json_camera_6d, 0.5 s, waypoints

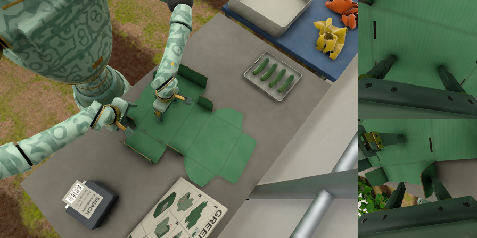R -192 -23 808, 25 -7 97, -47 87 18, 60. L -48 -42 873, 0 37 93, -53 79 -31, 103. Base. Camera 813, 1 -36 -93
{"right": {"position": [-0.192, -0.023, 0.808], "rotation": [0.850, 0.495, -0.180, -0.465, 0.866, 0.185], "gripper": 0.060}, "left": {"position": [-0.048, -0.042, 0.873], "rotation": [0.846, 0.495, -0.195, -0.532, 0.787, -0.311], "gripper": 0.103}, "base": [0.000, 0.000, 0.000]}

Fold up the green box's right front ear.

{"right": {"position": [-0.171, -0.040, 0.849], "rotation": [0.850, 0.496, -0.176, -0.466, 0.865, 0.186], "gripper": 0.060}, "left": {"position": [-0.048, -0.040, 0.881], "rotation": [0.847, 0.495, -0.194, -0.532, 0.788, -0.310], "gripper": 0.104}, "base": [0.000, 0.000, 0.000]}
